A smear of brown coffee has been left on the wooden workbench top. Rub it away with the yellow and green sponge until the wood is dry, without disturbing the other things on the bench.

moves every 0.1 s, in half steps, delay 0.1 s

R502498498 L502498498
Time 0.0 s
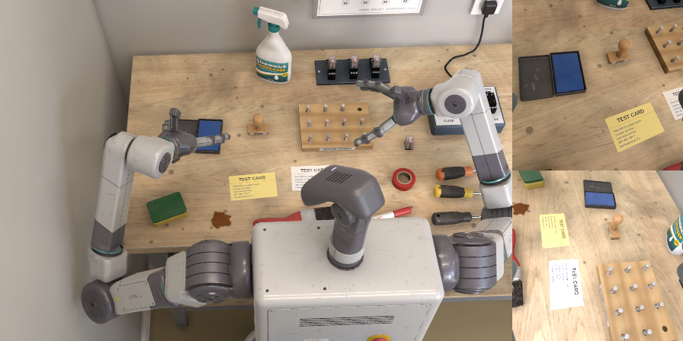C560 R553824470418554520511480597126t500425646i512574647m488574647e642864415 L453832462531564570595486471126t500575645i512426647m488426647e405866369

R487498494499498496500t500506500i500494500m500494500 L499490504502500498500
R466498491501496490500t500512500i500489500m500489500 L496480515505498493500
R437500485499494482500i500489500m500489500 L490466528508496489500
R416502480499492476500t500510499i500490499m500490499 L485456538512496486500
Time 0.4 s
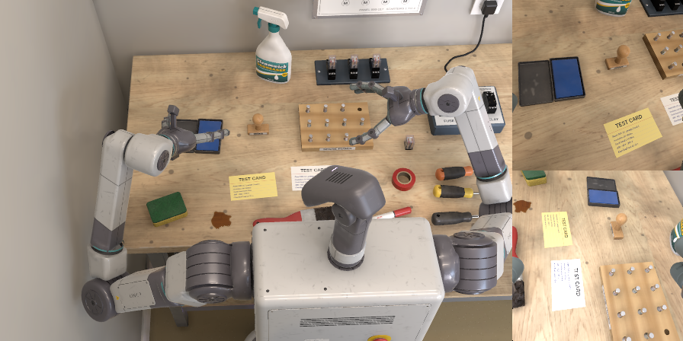C560 R547824469421559518507480598112t500435646i512564647m488564647e640861421 L453828465533561572594482472126t500575645i512426647m488426647e405865371

R404506475498490474500t500507500i500490500m500490500e434460576 L483446549516494482500
R404512475498490474500t500506500i500496500m500496500e424466565 L483442553515494480500
R405518473497490476500t500505500i500495500m500495500e423468555 L484438555517494479500
R409518472497490480500t500498500i500497500m500497500e424470547 L483438553517494479500
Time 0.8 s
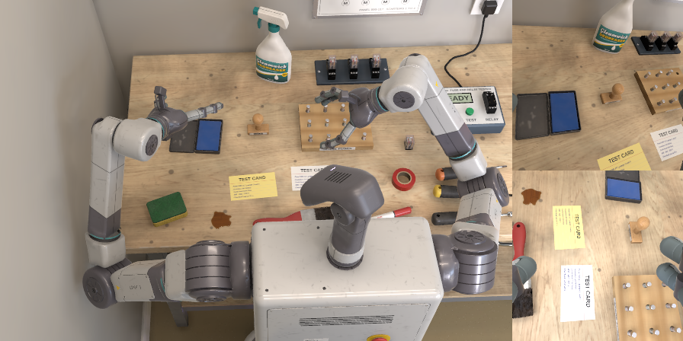C560 R526827464433574511496482598096t500443646i512556647m488556647e625853436 L449816477538548579592472473126t500575645i512426647m488426647e405864379

R411524472498492484500t500509502i500488501m500488501e424480537 L485440553517494479500
R411526472498492484500t500501500i500499500m500499500e423482529 L486438555517492479500
R409528472496490486500t500506500i500496500m500496500e421482523 L485440553518492481500
R413528474496490488500t500513499i500491500m500491500e425486515 L486448544516494484500
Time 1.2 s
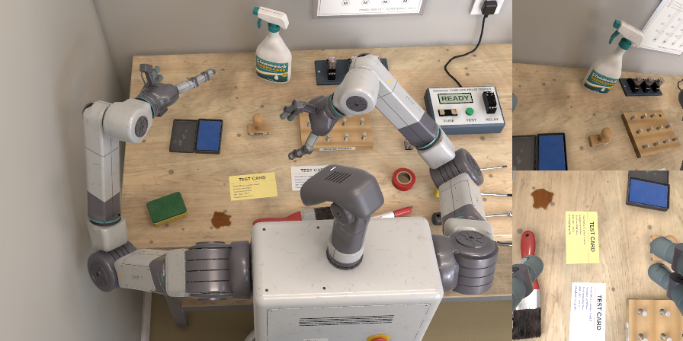C560 R506834459442581504487486598087t500446646i512551647m488551647e609848443 L445804489540532586588462473126t500575645i512426647m488426647e407863389

R413532472497492490500t500499499i500503499m500503499e424492509 L491458536512496486500
R415532472497492492500e428494504 L495466525508496489500
R415536472497492494500e429496500 L498476516507498491500
R415534474497492496500i500504500m500504500e431496496 L499482510505498495500
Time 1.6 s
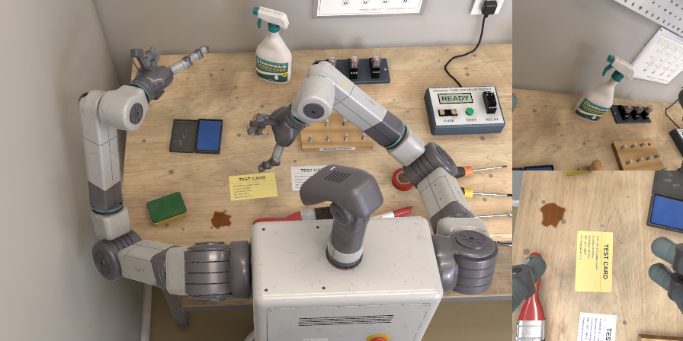C560 R487842454448585498480490597088t500447646i512552646m488552646e593847444 L443797496540523589585455473126t500575645i512426647m488426647e409862394

R415536472495492497500e432498491 L501488504
R417538471496492499500e434500487
R415538472496492501500e435502483
R417536471496492503500e437502481
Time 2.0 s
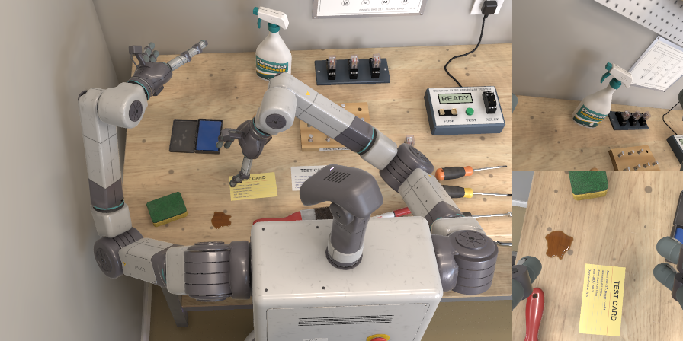C560 R469850449450586492474493596091t500446646i512554647m488554647e579846442 L443796497540522589585455473126t500575645i512426647m488426647e410862395

R415538472497492505500e436502479
R415538474497492505500e438504474
R415538474497490507500
R417540471497490508500e447492479
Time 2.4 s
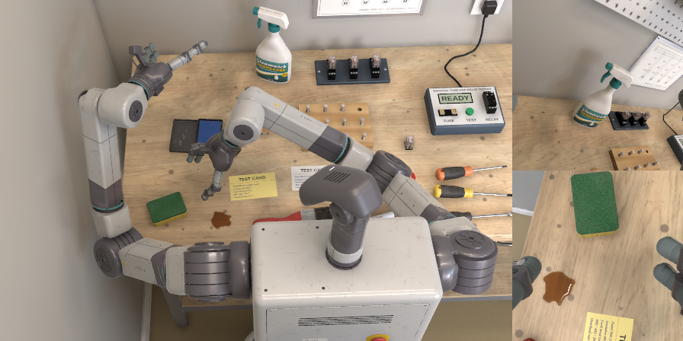C560 R450859443448585486467496594091t500446646i512554647m488554647e565847437 L443796497540522589585455473126t500575645i512426647m488426647e410862395

R428542474497492510500e459492484
R436546479497492510500e465496483
R455540484497494510500e478498487
R474534490497496508500e491500493
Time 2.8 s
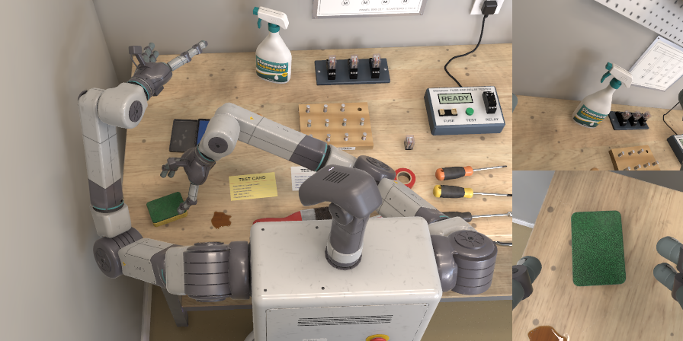C560 R435869439444581481462495592091t500446646i512554647m488554647e558846434 L443796497540522589585455473126t500575645i512426647m488426647e410862395

R491520495
R500508498
R502498498500500502500
hold
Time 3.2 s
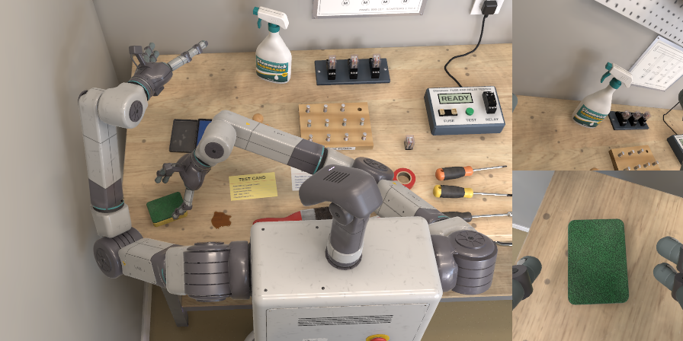C560 R434872439442579480462495592091t500446646i512554647m488554647e558846434 L443796497540522589585455473126t500575645i512426647m488426647e410862395

hold
hold
hold
R506494497 L506494497
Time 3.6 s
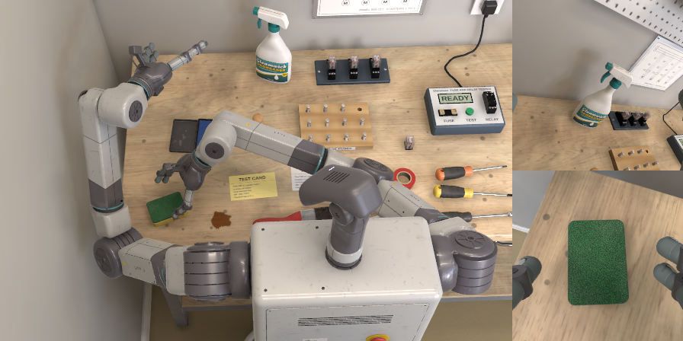C560 R434872439442579480462495592091t500446646i512554647m488554647e558846434 L443796497540522589585455473126t500575645i512426647m488426647e410862395

hold
L503494495
hold
hold
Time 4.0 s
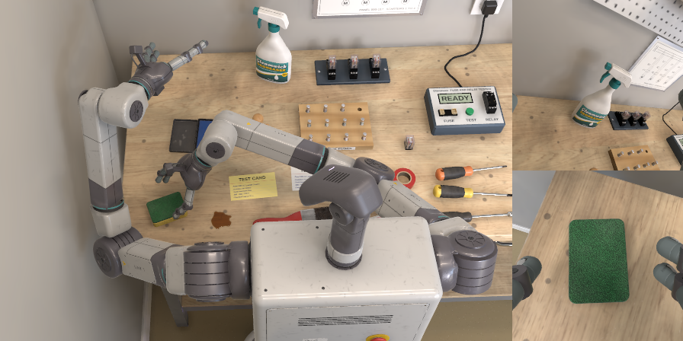C560 R434871439442579480462495592091t500446646i512554647m488554647e558846434 L443795496540522589585455473126t500575645i512426647m488426647e410861395

R499510496
R495524495
R491536493e493504493
R489542495e493498497
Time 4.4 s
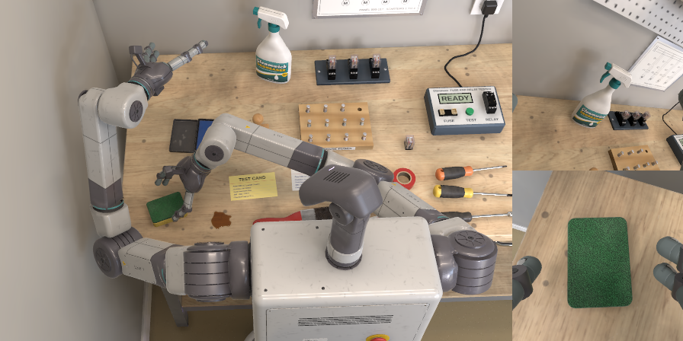C560 R433876438442579480462495592091t500446646i512554647m488554647e558847433 L443796496540522589585455473126t500575645i512426647m488426647e410861395

R491540495e493498497
R493534495e493498497
R495524495e493494497
R498516498e494494499
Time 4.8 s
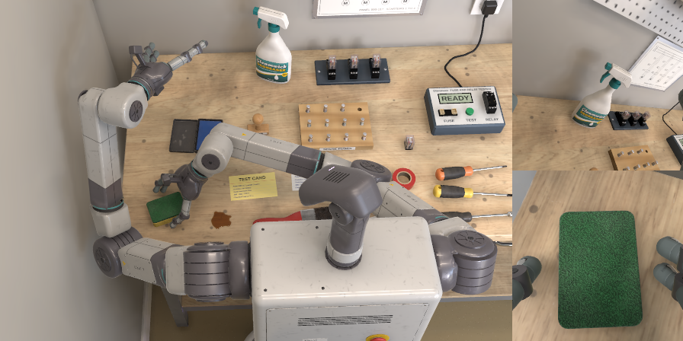C560 R431884438442579480462495592091t500446646i512554647m488554647e557847433 L443796496540522589585455473126t500575645i512426647m488426647e409861395

R500506498e494496499
hold
hold
hold
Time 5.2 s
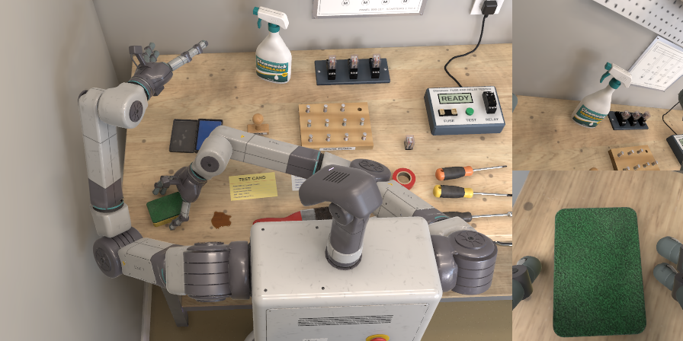C560 R430885438442579480462495592091t500446646i512554647m488554647e557846433 L443796496540522589585455473126t500575645i512426647m488426647e409861395

Rt500506500i500497500m500497500
Rt500511500i500492500m500492500
Rt500514500i500488500m500488500
Rt500509500i500488500m500488500
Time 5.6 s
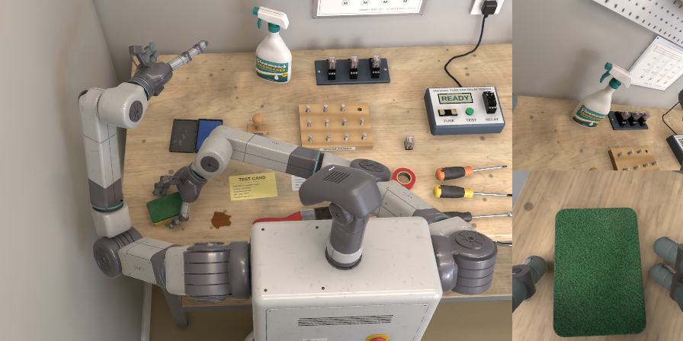C560 R430885438442579480462495592076t500455646i512548647m488548647e557846433 L443795496540522589585455473126t500575645i512426647m488426647e409861395

Ri500488500m500488500
Rt500502500i500489500m500489500
Rt500503500i500495500m500495500
Rt500504500i500495500m500495500
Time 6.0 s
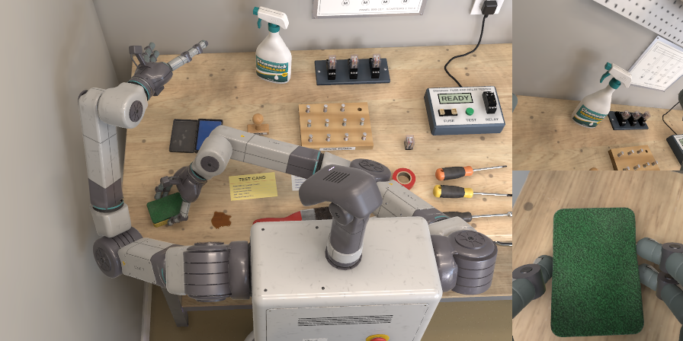C560 R430885438442579480462495592060t500459646i512536647m488536647e557846433 L443796496540522589585455473126t500575645i512426647m488426647e409861395

Rt500505500
Rt500505500
Rt500505500
Rt500505500
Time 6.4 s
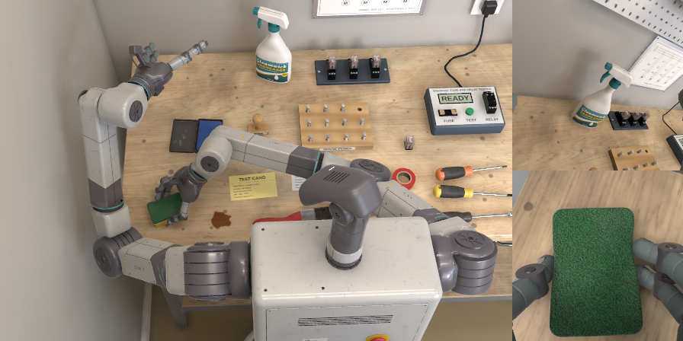C560 R430885438442579480462495592056t500461646i512535647m488535647e557846433 L443796496540522589585455473126t500575645i512426647m488426647e409861395

Rt500504499i500496499m500496499
Rt500508499i500493499m500493499
R504494497t500512497i500490498m500490498
R508482497500502500500t500512498i500491499m500490499
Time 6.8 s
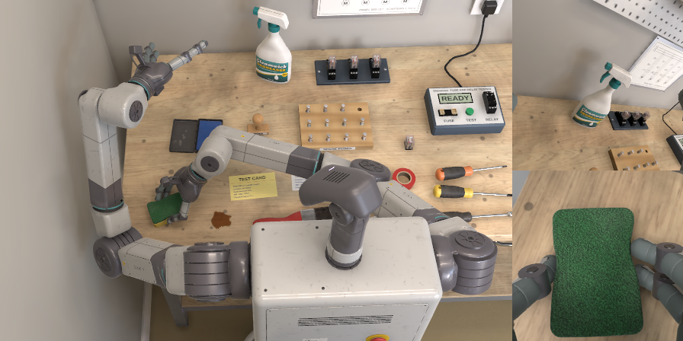C560 R431885437442579480462495592050t500465645i512531646m488532646e557846433 L443796496540522589585455473126t500575645i512426647m488426647e409861395

R514466496i500492499
R529450494502506500500t500506499
R547444491502508498500t500504500i500496500m500495500
R571452488500512498500t500502500i500498500m500496500
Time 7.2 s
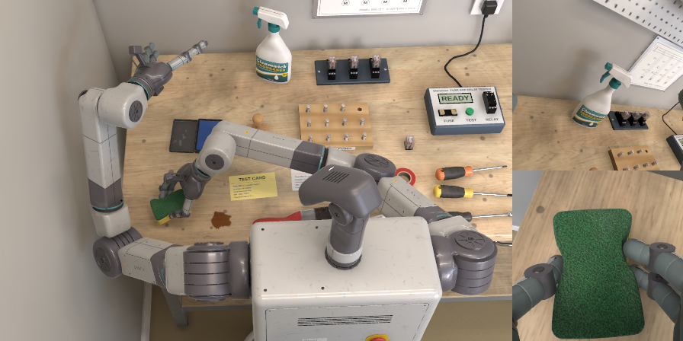C560 R436877437442580483465494594043t500469645i512527646m488529646e563844438 L443796496540522589585455473126t500575645i512426647m488426647e410861395

R587470486500512498500t500502500m500497500
R597490484500512498500t500502500i500499500
R595504485500512498500t500502500m500497499e585520514
R585520486500512498500t500502500e576524505
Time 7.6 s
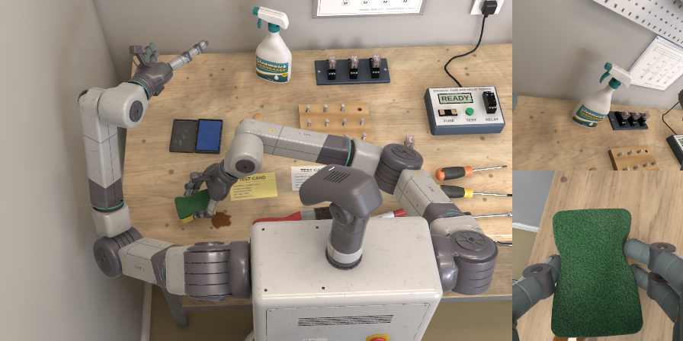C560 R455874434441580489474494597046t500466646i512529647m488530647e581846443 L443795496540522589585455473126t500575645i512426647m488426647e410861395

R569526486499510496500i500499500e561520501
R549526489499506496500m500498500 L502498498
R531520494500504498500
R516510498t500503500
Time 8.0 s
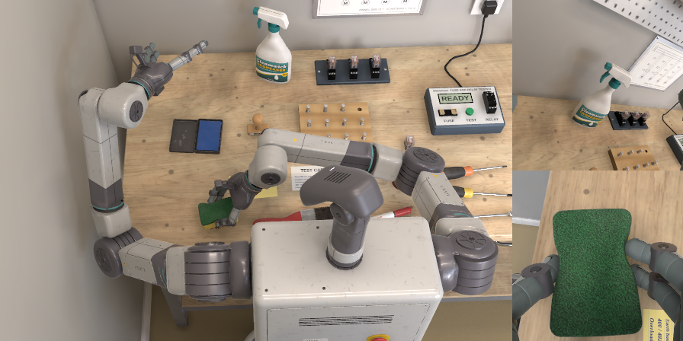C560 R466879432442581492480495598048t500466646i512530647m488531647e592850443 L443796496540522589585455473126t500575645i512426647m488426647e410862395

hold
R502496498
Rt500503499
R502500498
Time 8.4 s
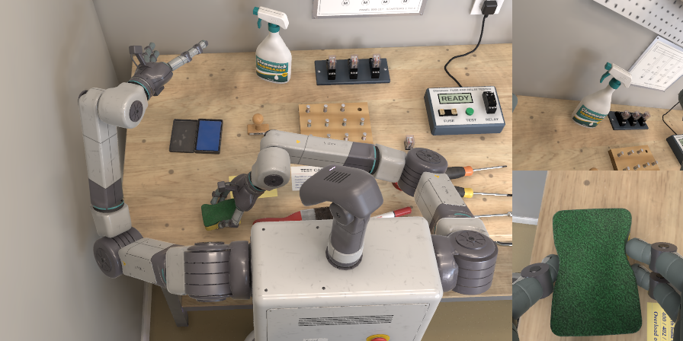C560 R467880432442581492480495598049t500465646i512530647m488531647e592850443 L443796496540522589585455473126t500575645i512426647m488426647e410862395

R502514498
R502528500
R502530500
R500524500
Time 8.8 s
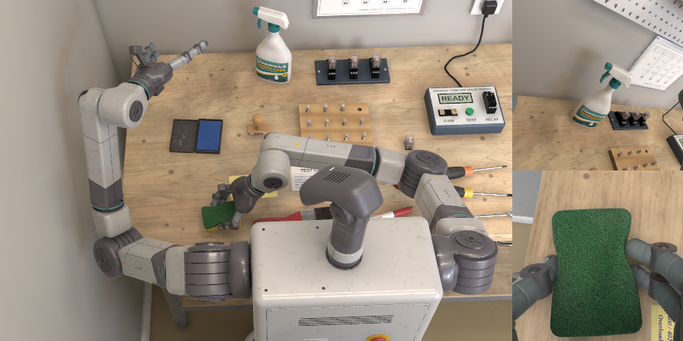C560 R466885432442581492480495598049t500464646i512530647m488531647e593852442 L443796496540522589585455473126t500575645i512426647m488426647e410862395

R490510497
R481502495
R476500485
R479500479
